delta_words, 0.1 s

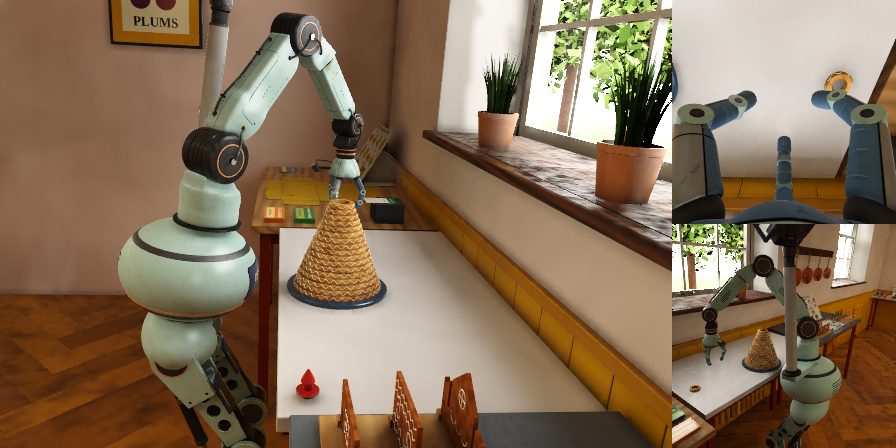R 42 421 1680, -1 100 -1, 42 2 91, 68, tips 0 -42 146, 36 21 146, -36 21 146. Base. Camera 1359, 1 28 96, 100 -5 0

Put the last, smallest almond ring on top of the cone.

R right 2 down 29 away 48 tipaway 1 close 1t500500500i500500500m500500500 B500500500
